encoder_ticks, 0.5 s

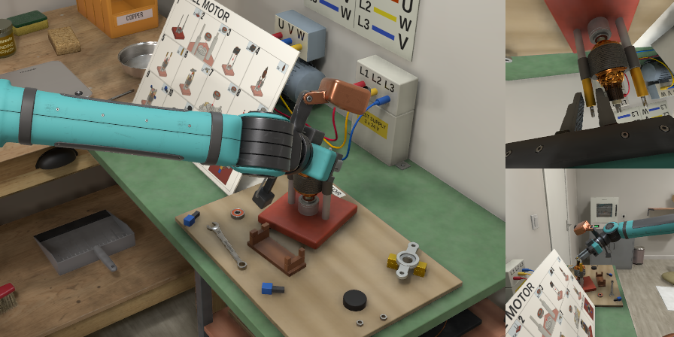R joints 17 -8 111 54 46 -73, 708 -56 152, 72 39 -57, -48 88 0, 20. Camera 175 -961 853, 33 76 -56, 92 -40 0
2236,1955,3307,2661,2575,1218,20

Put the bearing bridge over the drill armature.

2253,1942,3275,2632,2624,1245,20
